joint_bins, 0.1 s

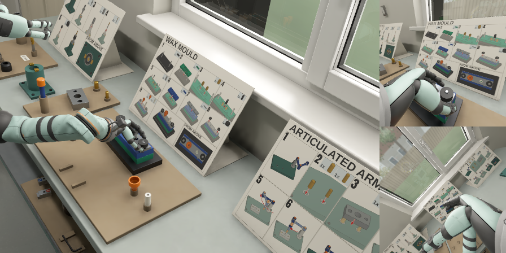R joints 126 51 -66 132 -140 80 -13, 352 99 502, 20 96 -17, 88 -26 -40, 81, tips 13 -10 103, 18 89 104, 3 90 105. L joints 37 11 -23 94 7 -103 149, 613 160 93, 67 -22 -71, -30 -95 0, 30, tips 13 -10 104, 12 -68 105, 5 -37 62. Torso joints 242. Camera 419 -736 827, 28 76 -59, 95 -29 9

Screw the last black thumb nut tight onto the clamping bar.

128 128 128 128 128 128 128 255 128 128 128 128 128 128 128 128 128 128 128 128 128 128 128 128 76 128 126 128 128 130 128 128 128 128 128
